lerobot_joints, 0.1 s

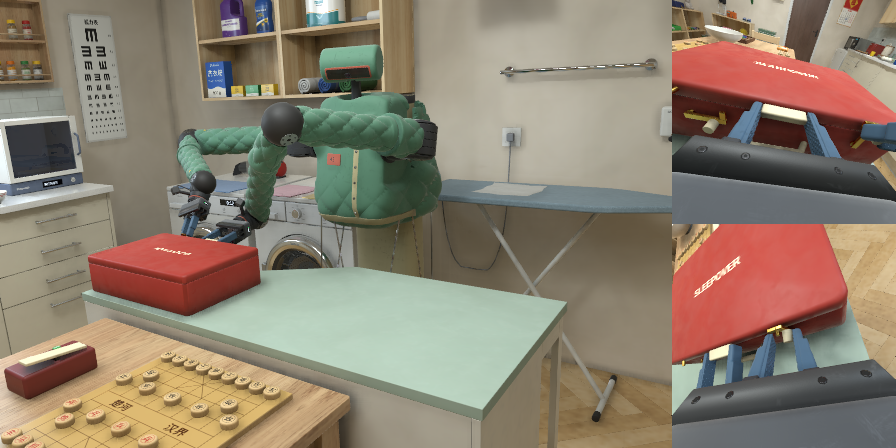R joints 89 85 -105 141 41 -46 81, 597 -347 908, 67 24 -70, 0 -95 -33, 25. L joints 104 -11 -127 118 27 -110 141, 603 -216 902, 99 1 -17, 1 -100 0, 60. Torso joints 620. Base. Camera 1809 1148 1375, -78 -57 -24, -58 81 -5
{"right_j1.pos": 88.8, "right_j2.pos": 85.5, "right_j3.pos": -105.3, "right_j4.pos": 140.5, "right_j5.pos": 40.7, "right_j6.pos": -46.3, "right_j7.pos": 81.0, "right_grip.pos": 23, "left_j1.pos": 103.8, "left_j2.pos": -11.2, "left_j3.pos": -126.9, "left_j4.pos": 117.8, "left_j5.pos": 26.9, "left_j6.pos": -110.3, "left_j7.pos": 140.5, "left_grip.pos": 54, "t1.pos": 619.5, "forward.pos": 0.0, "left.pos": 0.0, "turn_left.pos": 0.0}

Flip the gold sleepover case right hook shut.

{"right_j1.pos": 88.8, "right_j2.pos": 86.0, "right_j3.pos": -105.3, "right_j4.pos": 140.7, "right_j5.pos": 41.0, "right_j6.pos": -46.0, "right_j7.pos": 80.5, "right_grip.pos": 23, "left_j1.pos": 103.8, "left_j2.pos": -11.2, "left_j3.pos": -126.8, "left_j4.pos": 117.8, "left_j5.pos": 26.9, "left_j6.pos": -110.3, "left_j7.pos": 140.4, "left_grip.pos": 68, "t1.pos": 619.7, "forward.pos": 0.0, "left.pos": 0.0, "turn_left.pos": 0.0}
